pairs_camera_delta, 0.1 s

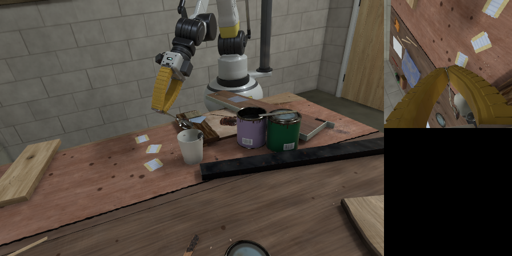R -97 -48 632, -35 93 -12, 35 25 90, 0. Camera 380, -12 -87 -47

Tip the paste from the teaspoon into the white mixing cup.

position x=-4 y=-1 z=-10 rotation rx=-3.4 ry=-9.3 rz=+3.1
